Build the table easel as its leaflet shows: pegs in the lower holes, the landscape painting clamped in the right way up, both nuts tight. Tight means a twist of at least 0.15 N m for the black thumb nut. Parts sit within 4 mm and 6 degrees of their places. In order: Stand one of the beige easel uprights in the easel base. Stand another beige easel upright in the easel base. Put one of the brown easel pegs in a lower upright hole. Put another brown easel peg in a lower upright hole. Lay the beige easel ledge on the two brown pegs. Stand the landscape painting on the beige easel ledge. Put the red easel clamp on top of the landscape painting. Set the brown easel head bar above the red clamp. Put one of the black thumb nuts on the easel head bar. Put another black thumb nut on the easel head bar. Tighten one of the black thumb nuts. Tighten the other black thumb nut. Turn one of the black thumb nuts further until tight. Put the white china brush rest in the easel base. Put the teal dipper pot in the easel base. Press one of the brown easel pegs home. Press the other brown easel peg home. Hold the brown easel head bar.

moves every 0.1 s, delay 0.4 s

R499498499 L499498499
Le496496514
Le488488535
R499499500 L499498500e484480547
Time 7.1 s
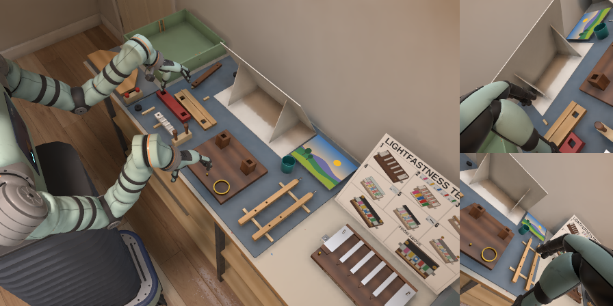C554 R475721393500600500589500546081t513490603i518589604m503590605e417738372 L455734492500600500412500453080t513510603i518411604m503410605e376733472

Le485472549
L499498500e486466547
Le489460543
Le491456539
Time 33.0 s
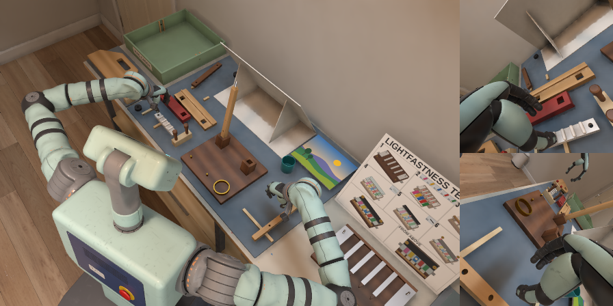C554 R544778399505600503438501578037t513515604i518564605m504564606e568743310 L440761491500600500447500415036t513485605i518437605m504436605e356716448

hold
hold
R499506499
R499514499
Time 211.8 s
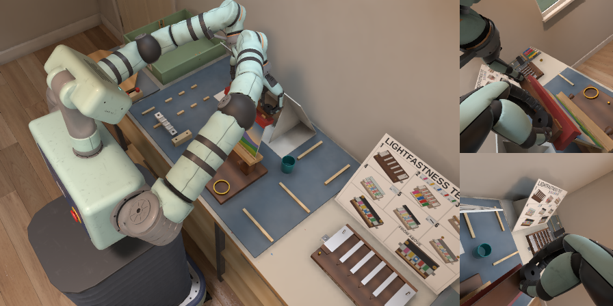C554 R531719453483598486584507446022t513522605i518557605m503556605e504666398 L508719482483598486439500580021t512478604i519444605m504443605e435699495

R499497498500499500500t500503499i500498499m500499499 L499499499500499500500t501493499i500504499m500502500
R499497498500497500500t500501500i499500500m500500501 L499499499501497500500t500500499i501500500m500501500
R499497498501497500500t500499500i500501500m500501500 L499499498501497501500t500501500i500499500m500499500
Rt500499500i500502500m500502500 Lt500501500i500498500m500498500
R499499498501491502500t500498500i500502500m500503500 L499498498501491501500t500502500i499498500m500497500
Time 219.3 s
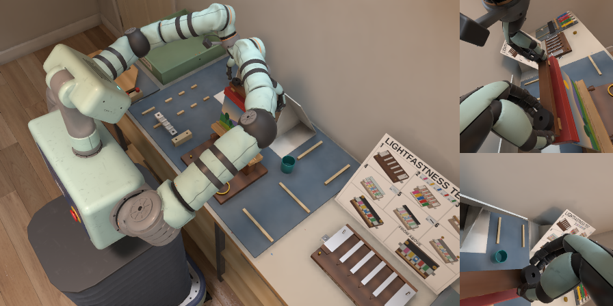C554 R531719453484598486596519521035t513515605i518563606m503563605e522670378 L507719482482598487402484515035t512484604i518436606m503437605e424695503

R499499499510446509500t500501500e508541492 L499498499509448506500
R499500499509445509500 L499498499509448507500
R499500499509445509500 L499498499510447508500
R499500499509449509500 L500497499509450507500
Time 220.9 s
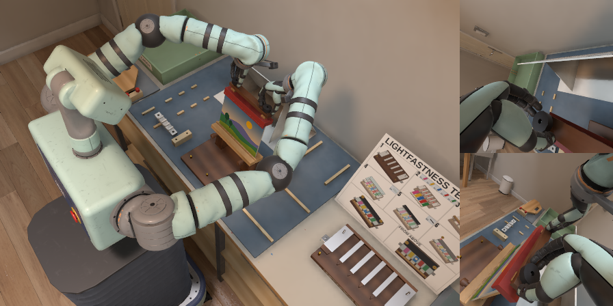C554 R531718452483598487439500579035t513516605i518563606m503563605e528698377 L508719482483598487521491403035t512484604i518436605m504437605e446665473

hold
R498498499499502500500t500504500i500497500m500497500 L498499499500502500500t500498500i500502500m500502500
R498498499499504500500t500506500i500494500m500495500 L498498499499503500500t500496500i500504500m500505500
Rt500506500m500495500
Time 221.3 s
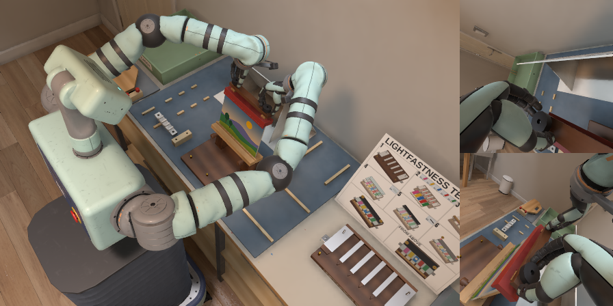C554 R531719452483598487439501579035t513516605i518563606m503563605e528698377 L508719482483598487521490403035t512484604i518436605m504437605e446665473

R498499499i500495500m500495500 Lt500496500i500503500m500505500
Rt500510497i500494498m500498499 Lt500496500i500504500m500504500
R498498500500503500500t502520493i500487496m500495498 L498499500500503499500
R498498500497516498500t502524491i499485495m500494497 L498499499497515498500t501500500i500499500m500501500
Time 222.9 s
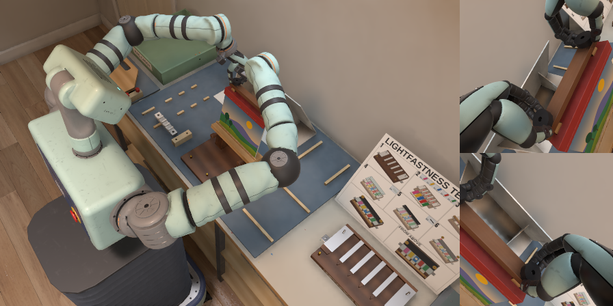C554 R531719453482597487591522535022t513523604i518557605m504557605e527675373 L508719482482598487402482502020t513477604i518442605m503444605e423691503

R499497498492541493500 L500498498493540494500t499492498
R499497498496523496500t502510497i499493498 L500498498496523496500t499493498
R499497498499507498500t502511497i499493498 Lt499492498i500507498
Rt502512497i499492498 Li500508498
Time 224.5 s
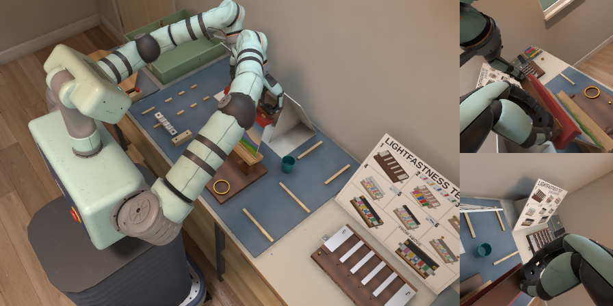C554 R531719453483598486584507446022t513522605i518558605m503556605e505665397 L508719482483598486438500578022t513478604i518442605m503444605e435699496

R499498498501497501500t500499500i500501500m500501500 L499498498501497501500i500499500m500499500
Rt500499500i500502500m500502500 Lt500502500i500498500m500498500
R499498498501492501500t500498500i501502500m500503500 L499498498502491501500t500502500i500498500m500497500
R499499499504477503500t500497500i500503500m500503500 L499498499504478503500t500503500i500497500m500497500
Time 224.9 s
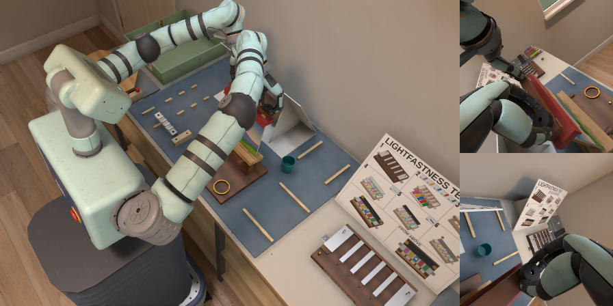C554 R531719453483598486585507448024t513521605i518559606m503557605e505665397 L508719482482598487436499577024t512479604i518442605m503443605e434699496

R499499498507463506500t500495500i500503500m500504500e534508468 L499498499506465505500t500503500m500496500
R499499497508452508500 L499498498508454506500t500503500m500496500
R500499497510447508500 L500498497509449507500i500499500
R500499498510446508500m501501500 L500498497509448507500e493478503
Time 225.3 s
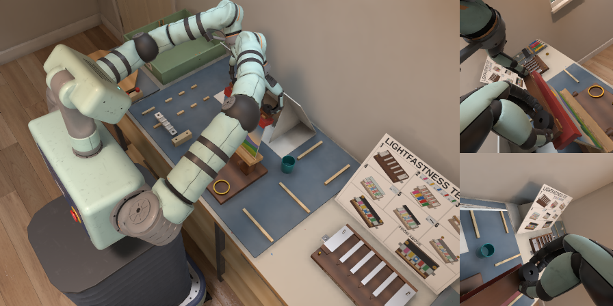C554 R531719453483598486592511464028t513519605i518561606m503559605e509664392 L508719482482598487424495565028t512481604i518439605m503441605e431699498

R500499498510446508500 L500498498509448507500
R499499498510445509500 L500499499509448507500
R499499498510445509500 L500499499509448507500
R500500498510446509500 L500498499509448507500
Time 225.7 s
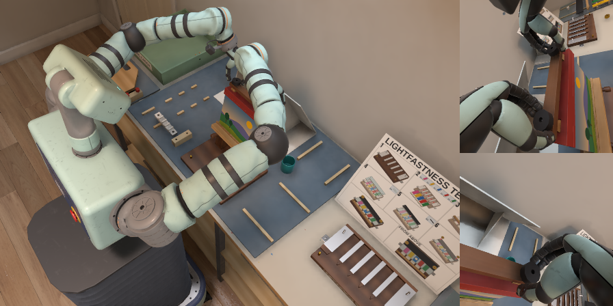C554 R531718452483597485584522550035t513516605i518563606m503562605e526674374 L507719482482597487403480485034t512484604i518437605m503437605e423691503

R500500499509446509500 L500497499510448507500
R499499499509445509500 L499498499510448508500
R499499499509448508500 L499498499509451507500
R499500500509454507500 L499497499508456506500
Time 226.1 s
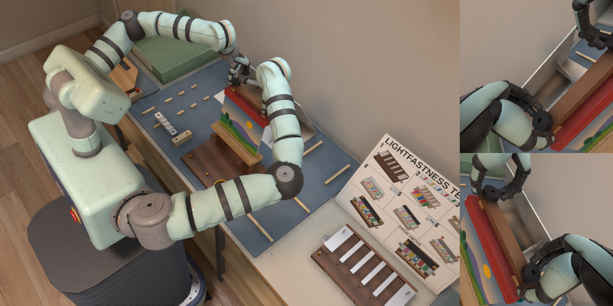C554 R531718452483598486526518595035t513515605i518563606m504563605e532690365 L508719482483597486438478425034t512484604i518437605m503437605e430676496

R498499500506467505500 L499497499506469504500
R497499500503485502500 L498497498503486502500
hold
L498498499
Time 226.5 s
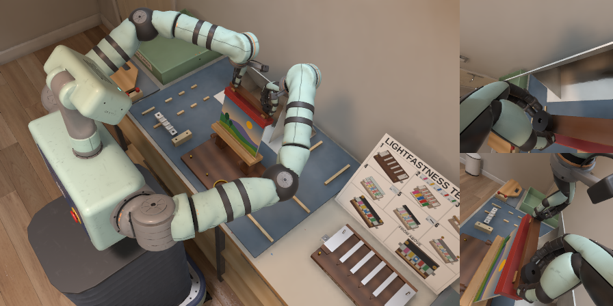C554 R531718452482598487445502584035t513515605i518563606m504563605e529698374 L508719482483598486513489402034t512484604i518437605m503437605e443665478

hold
hold
hold
hold
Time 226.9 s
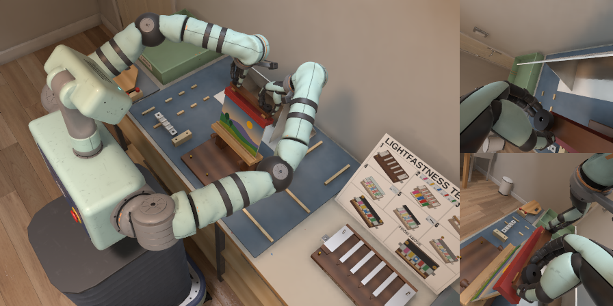C554 R531718452483598487439500579035t513515605i518563606m504563605e528698377 L508719482483598487520490403034t512484604i518437605m503437605e446665473

R497499500 L497500500
L497500500
hold
hold
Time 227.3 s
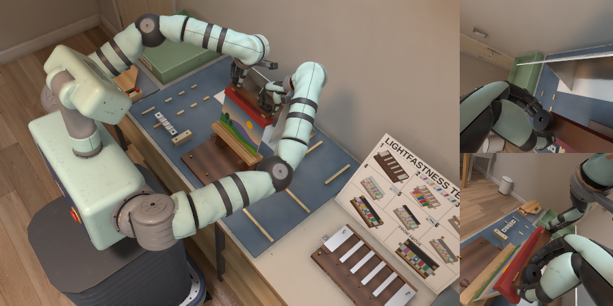C554 R531718452483598487439500579035t513515605i518563606m504563605e528698377 L508719482483598487520490403034t512484604i518437605m503437605e446665473

R499499500499502499500t500504500i500496500m500497500 L499499499499501500500t501497500i500502500m500503500
R499499500499503499500t500506500i500494500m500495500 L499499499499503499500t501495500i500504500m500505500
R499499500i500494500 Li500504500
R499499500500501500500t499502500i500498500 L498498500500501500500t500496500i500504500m500505500
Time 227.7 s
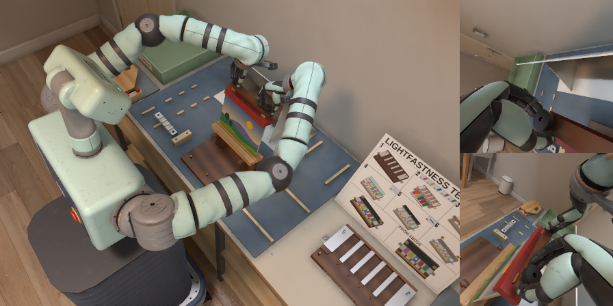C554 R531719452483598486440500580035t513516605i518563606m504563605e528698377 L508719482483598487520490402034t512484604i518437605m503437605e446665474

Rt500510497i499493498m500497499 Lt499500500i500501500m501500500
R499499499500503499500t501520494i499487496m500494498 L499499499500502499500t501488497i500508498m501503499
R499499499497516498500 L499499499497515498500t502477492i499514495m500506497
R498498500494530496500m500493498 L498498500494530496500t503474490i499517494m500509496e482511531
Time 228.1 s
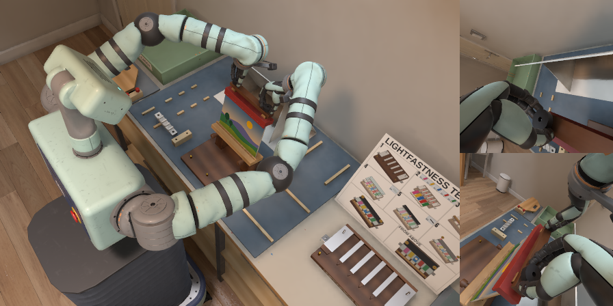C554 R531719452483598486442501581025t513520605i518558606m504558605e528698377 L508719482483598486517489402025t513480604i518441605m503442605e445665474

R498498500493542493500 L497498500492543494500t502477491i499516495m500507497
R498498500492551492500t502518494i499488496 L497498500491550492500t502475490i500519494m501509497
R498498500491554492500t502519494 L498498500490553492500t502473489i500521493
R499498500491554492500t502518495i500489497e497472501 L498498501490554492500
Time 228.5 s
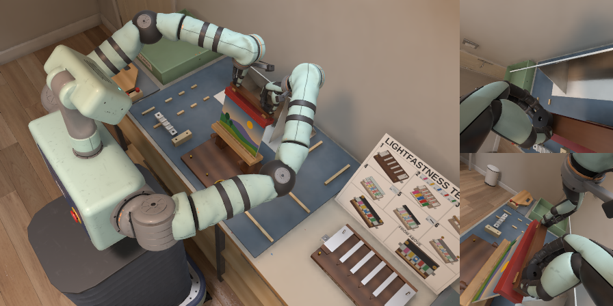C554 R531719452483597486463507593021t513523604i518556605m504558605e530697372 L508719482482597486493485401021t513476604i517442605m503443604e441667481

R499498500491554492500t502516495m500494498 L498498501490554492500t502476491i498517495m500508498
R499498501491554492500t502515495i500491497m500495498 L498498501490554492500t501479492i498515495m500506498
R499498500491555492500t502513497i499492498 L498498500490554492500t501481494i498513496
R499498499491555491500t502511497i499493498m500496499 L499498500489554492500t501484495i499512497m500505498
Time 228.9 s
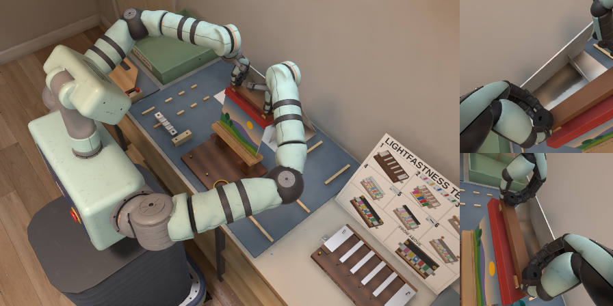C554 R531719452483597485542521588021t513523604i517555605m504557605e532687365 L508719481482597487424478439020t513476604i519442605m504444604e428680498

R499498499490555491500 L499499499489554492500t500486496i500511498m500504499
R500498499490554492500 L499499499490554492500t500487496i500510497
R500497499491548492500i500493498 L500499499491549493500t500488496m500503499
R500497498493540493500t501512497 L500498498492540494500t499489497i500509498
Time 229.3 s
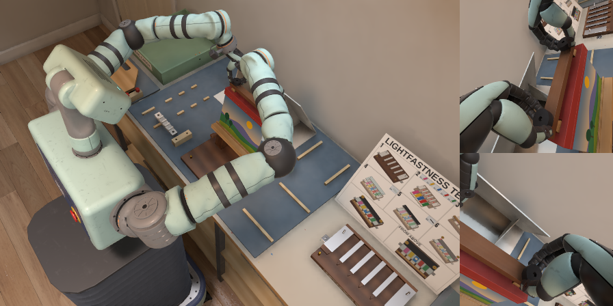C554 R531719453482597486597520514021t513522604i518556605m503557605e523671377 L507719482482598487405487528021t514477604i517442605m503444605e424695503

R499497498496523496500 L500498497496523496500i500510498
R498496498499507498500 L499498496500508499500t500484495i499513496m501505498
R498497497500501499500 Lt500486496i499511497m501504499
Lt500489497i499508498m500503499
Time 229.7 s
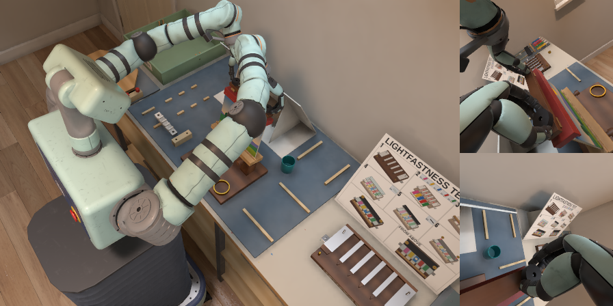C554 R531719453483597486586508449022t513522604i518555605m503557605e507665396 L508719482483598485443502582021t514477604i518442605m503444605e435698495

L499498499500500500500i500508498
hold
R500497498
Rt502511497i499494498
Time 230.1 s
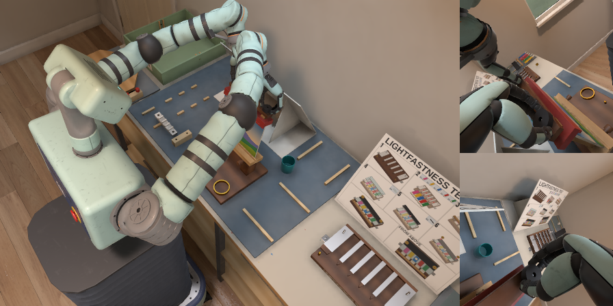C554 R531719453483598486584507447022t512522604i518555605m503557605e505666398 L507719482483598487445502584021t513477604i518442605m503444605e436698494

hold
R500497498
hold
L499498498
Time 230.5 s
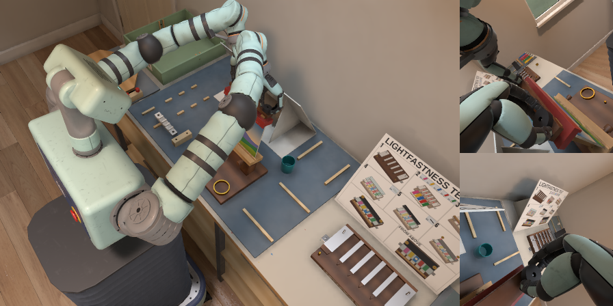C554 R531719453483598486584507447022t513522604i518555605m503557605e505666398 L508719482483598486446502584021t513477604i518442605m503444605e437698494

R500497498500499500500t501506499i500497499m500498499 L499498498500499500500t500495499i500504499m500501500
R500497497501497500500t500501500i501500500m500500501 L499498498501497500500t500499500i500500501m500501500
R499497497501497500500t500499500i500501500m500501500 L499498498501497501500t500501500i500499500m500499500
R499497498t500499500i500502500m500502500 Lt500501500i500499500m500498500
R499498498501492502500t500498500i499502500m500503500 L499498498501491501500t500502500i500498500m500498500
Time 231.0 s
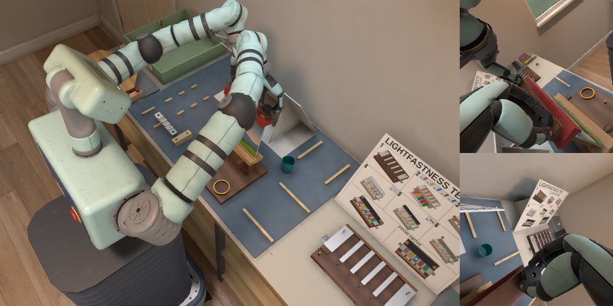C554 R531719453483598486585507447022t513522604i518556605m503557605e505666398 L508719482483598486445502584022t513477604i518442605m503444605e437698494

R499500498503479504500t500498500i500503500m500503500 L499498499504477503500t500503500i500497500m500497500
R499500498506466505500t500495500i500504501m500504500 L499498498507464505500t500504500i500496500m500496500
R499498498508455507500i500504501e538515462 L499498497508454506500i500498500e475497517
R499498497509450508500t500498500i500503500 L499498497509449507500
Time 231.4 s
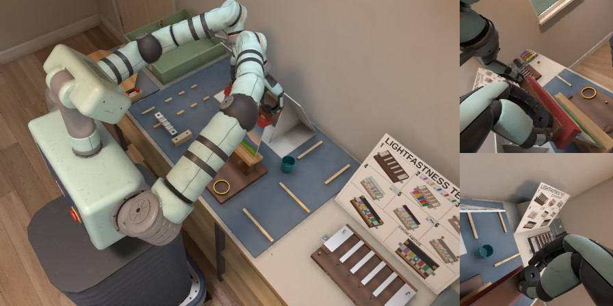C554 R531719453483598486588509454026t513520605i518558605m503559606e507665395 L508719482483598486438500579026t513480604i518440606m503442605e435698495

R499499497510449508500 L500498498509447507500m501499500
R499499498509449508500 L501498498509447507500t500501500
R500499498509449508500 L500499499509447507500
R500499499509449509500 L500498499509447507500
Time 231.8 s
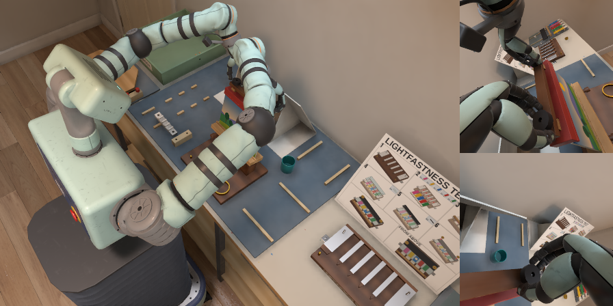C554 R531719453483597485598518507034t513516605i518562606m503563606e521670380 L507719482482598487407488534033t513483604i518437606m503438605e424695503

R500499499509449509500 L500498499509447507500
R499500498509449508500 L500498499510447508500
R499500498509449508500 L500498499510447508500
R499499499509452508500 L499497499509450507500
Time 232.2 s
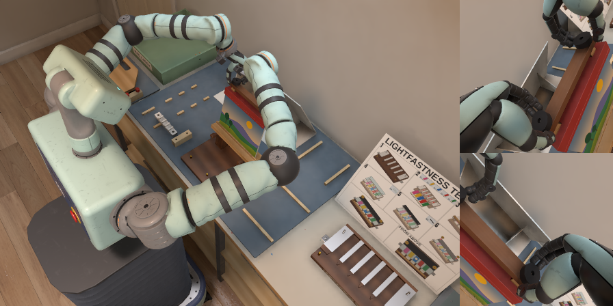C554 R531718453483598485553521582035t513516605i518563605m503563606e531684366 L508719482483598486419478445034t512484604i518437606m504437605e426680499

R498499500508457507500 L499497499508456506500
R498500500505469505500 L499497499506469505500
R498499501503486502500 L498497499503486502500
hold
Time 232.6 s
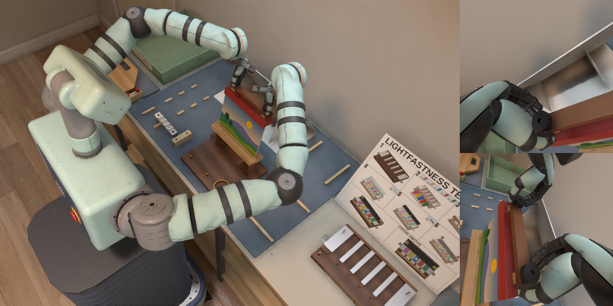C554 R531718452483598486479510597035t513516605i518563605m503563606e532696368 L508720482483598486486483402034t512484604i518437606m504437605e439667483

L497498498500500500500
hold
L499499499
hold
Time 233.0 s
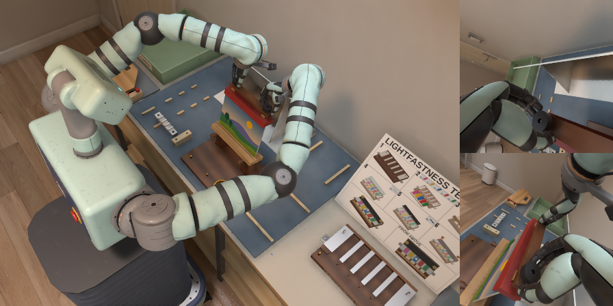C554 R532719452483598487452503588035t513516605i518563605m503563606e530698373 L508719482483598487515489402034t512484604i518437606m504437605e445664475

hold
R497499500
hold
hold
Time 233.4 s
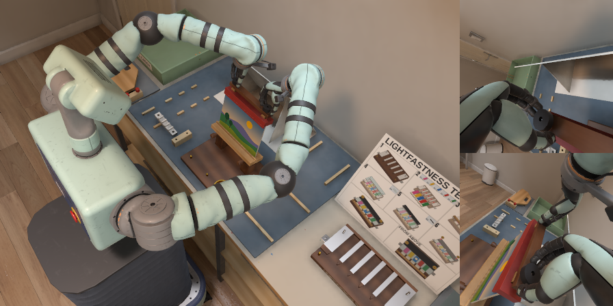C554 R531719452483598487453504588035t513516605i518563605m503563606e530698373 L508719482483598487515489402034t512484604i518437606m504437605e445664475

hold
R499499499499501500500t500506500i500495500m500494500 L498499500500502500500t500495500i500506500m500505500
R499499499499503499500 L498500500499503500500
Rt500506500i500495500m500494500 L498499500499502500500i500507500m500505500
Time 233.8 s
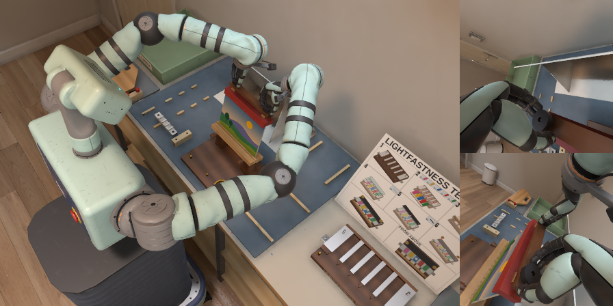C554 R531719452483598487453504588035t513516605i518563605m503563606e530698373 L508719482483598487515489402034t512484604i518437606m504437605e445664475

R498499500t500502500i500495500m500496500 Lt500496500i500501499m500505500
Rt501514496i499492498m500496498 L499499499t500496500m500501500
Rt502527490i499485495m501492496 Lt501489497i499510497m500504498
Rt503531487i499483493m501491496 Lt502478493i499519495m500508497
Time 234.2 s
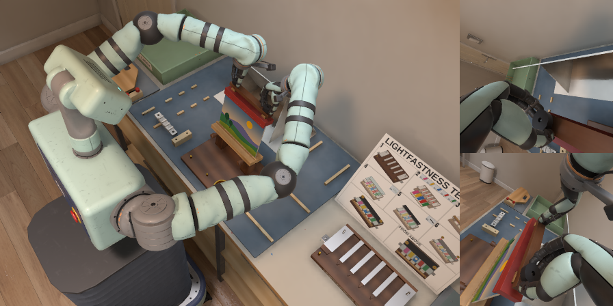C554 R531719452483598486455505589026t513520605i518558605m503558606e530698373 L508719482483598486512488401025t513480604i518441606m504442605e444665476

R498498499500501500500t502527489i499485494 L498499499500502500500t502476491i499520494m500510496
R498498499499507499500i499484495m500490497 L498498499499508499500m500510496e496506509
R498498500498514498500t502525490 L498498500497515497500t502476490i499519493m500510496
R498498500496520497500t502524491i500485495m500491497 L498498500496523496500t502476491i499519494
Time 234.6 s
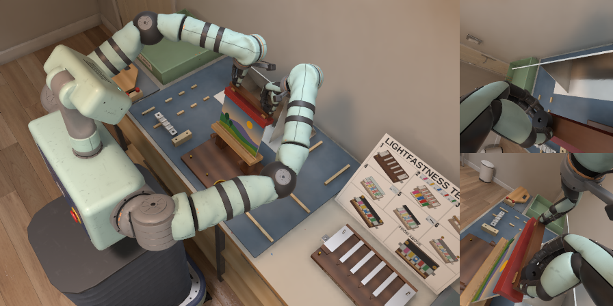C554 R531719452483598486455505589021t513523604i518556605m504556605e530698373 L508719482483597486512488401021t513477604i518443605m504443605e444665475

R498498500496524497500t502522493i500486496 L498498500495529496500t502478492i498517494m501509497
R499498500496526496500t502519494i499488496m501492497 L497498500494531496500t502479493i498516495
R499498500495526496500t503517495i499490497m501493498 L498498500494530495500t501481493i498515495m501508497
R499498499495526496500t503515496i499492498m501495498 L498499500494530495500t499483495i499513496m501506498
